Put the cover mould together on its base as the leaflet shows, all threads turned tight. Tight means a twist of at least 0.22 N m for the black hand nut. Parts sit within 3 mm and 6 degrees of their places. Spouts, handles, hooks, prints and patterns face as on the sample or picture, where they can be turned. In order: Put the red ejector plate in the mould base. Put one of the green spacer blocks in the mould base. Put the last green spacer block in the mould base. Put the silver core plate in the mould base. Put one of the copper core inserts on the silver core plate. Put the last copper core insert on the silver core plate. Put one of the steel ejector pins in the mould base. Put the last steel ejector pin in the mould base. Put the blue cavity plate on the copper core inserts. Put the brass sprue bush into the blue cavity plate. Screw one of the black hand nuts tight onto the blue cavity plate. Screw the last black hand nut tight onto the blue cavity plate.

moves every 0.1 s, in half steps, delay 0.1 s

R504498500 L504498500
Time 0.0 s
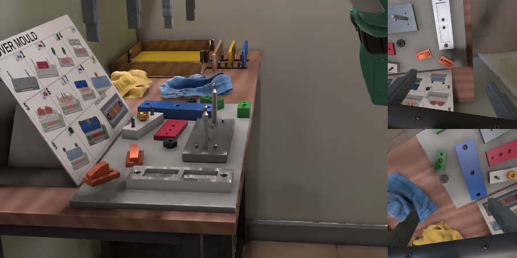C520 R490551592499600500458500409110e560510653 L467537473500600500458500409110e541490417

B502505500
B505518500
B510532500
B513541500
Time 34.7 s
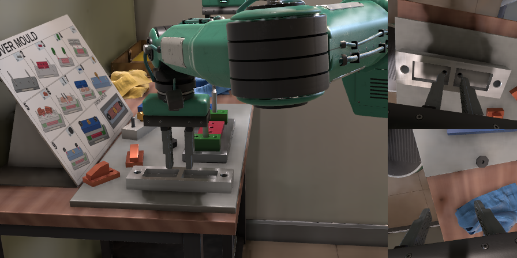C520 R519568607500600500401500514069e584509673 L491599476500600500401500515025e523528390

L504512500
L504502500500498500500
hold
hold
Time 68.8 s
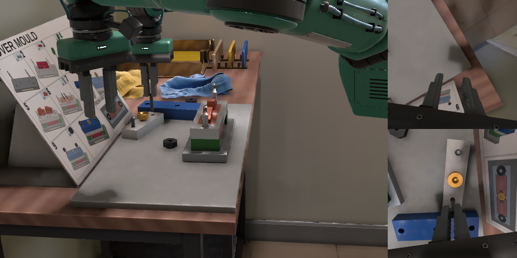C520 R472587560499600500401499514006e537520626 L459569468500600500423500437030e519509397

R540472466
R558464454500500498500
R567458445e502466484
R571456440
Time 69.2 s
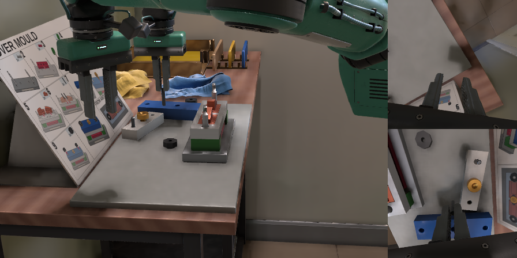C520 R482581551500600500401500514006e538516625 L459569468500600500423500437030e519509397

R574456438
R573458440
R571466442
R565476447
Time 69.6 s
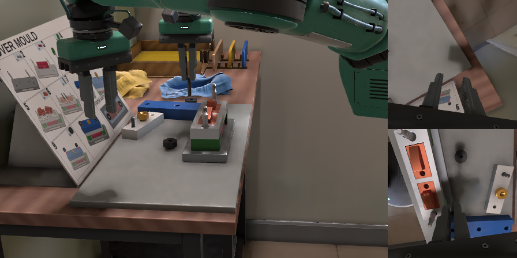C520 R497572538500600500401500514006e538508621 L459569468500600500423500437030e519509397

R551490458500500498500
R533504472
R518522486
R508534497
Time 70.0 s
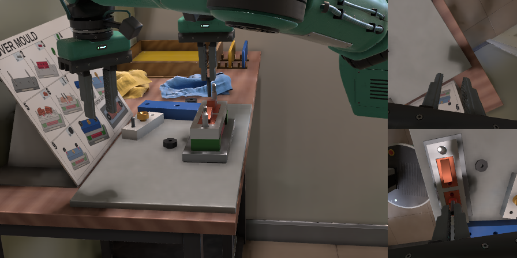C520 R506571529501600501401500514006e538505616 L459569468500600500423500437030e519509397

R504532502
R502522502
R502510502
hold
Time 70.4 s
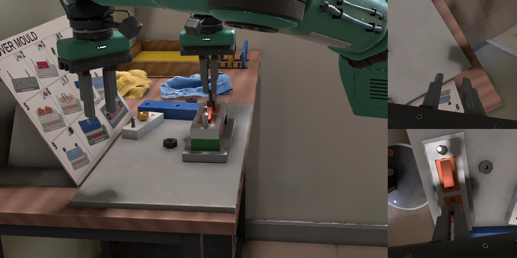C520 R507578529501600500401501514006e536509616 L459569468500600500423500437030e519509397

R504498500
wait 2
R502498500500498500500
R500500500
R502510500
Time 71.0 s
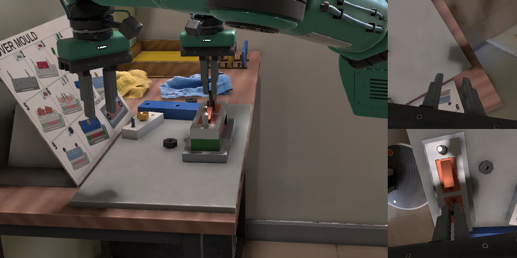C520 R507578529501600501401501514006e536509616 L459569468500600500423500437030e519509397

R502522500
R502530500
R504534500
R504530500
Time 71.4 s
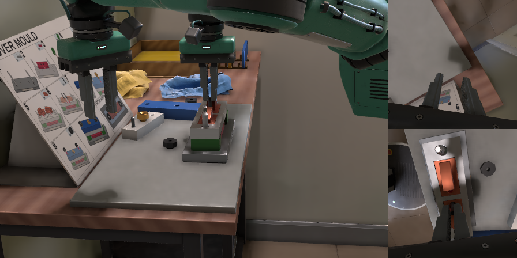C520 R506582529501600501401501513006e535511615 L459569468500600500423500437030e519509397

R504524500
R504514502
Re498498496
R502498500
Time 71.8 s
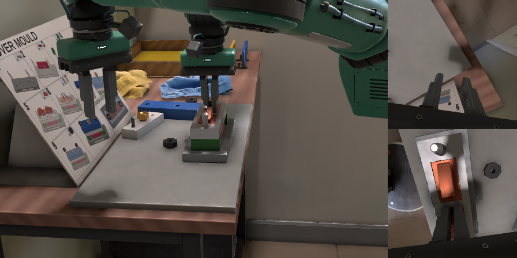C520 R506588529501600501401501513006e535514615 L459569468500600500423500437030e519509397

hold
hold
hold
R504498502500500500513
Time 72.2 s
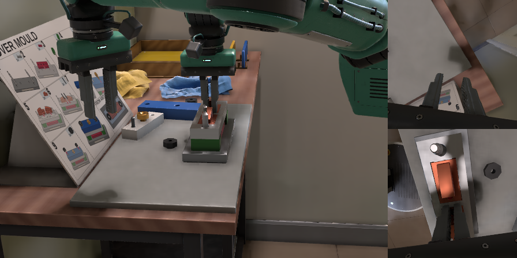C520 R506588529501600501401501513006e535513615 L459569468500600500423500437030e519509397

hold
R502498500
hold
hold
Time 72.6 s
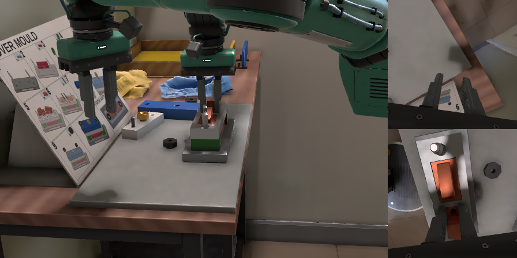C520 R506588529501600501401501513019e535513615 L459569468500600500423500437030e519509397

hold
R502484502
R502468502
R500458502
R492460503
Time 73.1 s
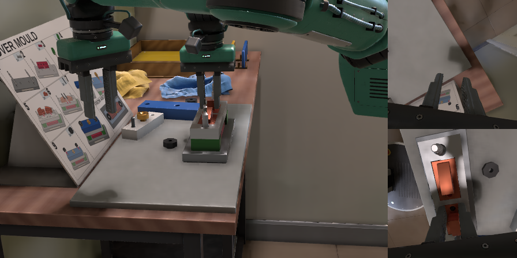C520 R506585529501600501401501513019e535512615 L459569468500600500423500437030e519509397

R469474510500500502500
R444492518
R423506523
R410514528
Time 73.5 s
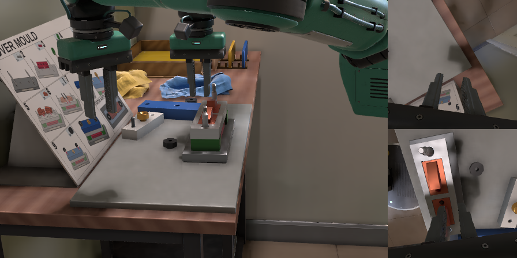C520 R499579531500600500401500513019e535511615 L459569468500600500423500437030e519509397

R404520529500500502500
R404524527500500504500
R408524528
R416524527
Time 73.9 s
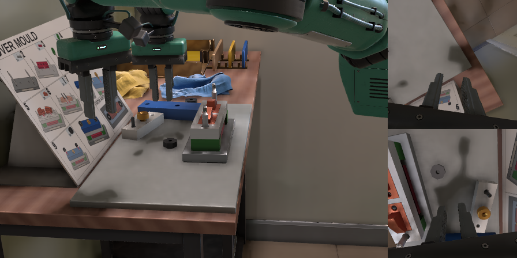C520 R478584537500600500401500513019e533518612 L459569468500600500423500437030e519509397

R437518519
R462510512500500504500
R485502504
R498498504
